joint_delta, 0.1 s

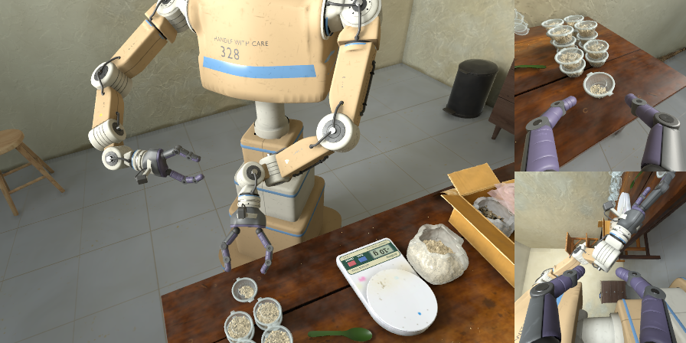R joints 57 33 -82 70 -32 58 -147, 380 -54 918, -21 98 -8, 2 -7 -100, 46, tips 0 -31 146, 0 31 147. L joints 42 6 -97 66 47 -71 156, 523 143 761, 80 26 -54, 31 -95 0, 74, tips 0 46 146, 0 -45 146. Torso joints 497. Camera 897 426 1458, -66 -38 -65, -42 90 -10

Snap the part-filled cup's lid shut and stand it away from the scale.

R500500500500500500500499t500500500i500500499 L549506406585610397456501i500500500
